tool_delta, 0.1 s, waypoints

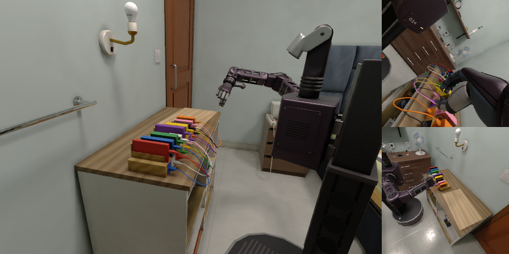R 168 241 1016, -34 93 -16, -24 -24 -94, 21, tips 13 22 104, 20 56 106, 5 56 105, -9 34 55, -18 33 50. Base. Camera 1214, 1 34 94, 100 -3 0

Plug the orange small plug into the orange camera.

R529496482493501501501t500499500i500500500m500501500r500499501l500499501 B500499500
